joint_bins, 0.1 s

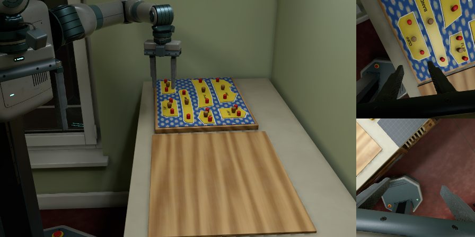R joints 110 60 -80 127 -65 105 -87, 433 -302 331, 0 0 -100, -38 -93 0, 128. L joints 112 101 -108 140 90 -96 144, 307 477 148, 0 0 -100, 97 25 0, 61. Torso joints 646. Base. Camera 990 -791 677, -40 81 -42, 90 44 -2

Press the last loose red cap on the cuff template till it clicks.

done
